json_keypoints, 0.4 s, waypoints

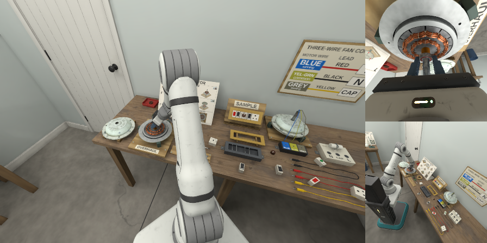R 624 -123 84, 50 28 -82, -51 86 -1, 33. Base. Head -35 43. Camera -8 103 706, 60 -42 -68, -57 -82 0
{"arm": {"points": [564.3, -156.3, 182.6, 637.6, -145.7, 84.6, 610.7, -99.8, 83.8]}, "base": [0.0, 0.0, 0.000], "head": [-0.607, 0.744]}

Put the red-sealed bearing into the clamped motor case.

{"arm": {"points": [564.4, -156.2, 182.4, 641.9, -153.0, 84.4, 606.4, -92.5, 83.4]}, "base": [-0.3, 0.0, 0.000]}
